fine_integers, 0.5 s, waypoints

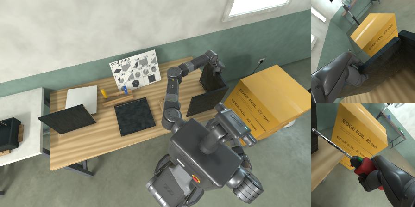R 501 8 800, 1 0 -100, 93 -38 1, 0, tips 17 36 120, 21 49 120, 5 43 119, -12 47 119, -29 80 109. L 641 312 1026, 0 4 -100, -85 52 3, 8, tips 14 -32 124, 20 -56 125, 6 -54 126, -12 -53 121, -27 -52 108. Base. Camera -295 1 2033, 34 38 -86, 73 -69 -2
50142,776,79961,26017,17462,89,0,1658,3590,11987,2066,4882,11985,500,4322,11870,-1152,4739,11920,-2853,7975,10937,64092,31168,102565,-15321,27241,593,836,1430,-3163,12391,2033,-5557,12538,626,-5440,12558,-1240,-5264,12087,-2673,-5178,10826,0,0,0

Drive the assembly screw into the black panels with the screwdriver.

50438,1619,80286,26093,17437,-116,0,2233,6493,10685,1874,2516,10597,500,4308,11857,-1072,4243,11716,-2867,8001,10942,63849,30719,102341,-15236,27373,610,0,1524,-7661,9891,1926,-2864,11049,532,-4227,11945,-1204,-4887,11934,-2664,-5168,10821,-1,-2,2
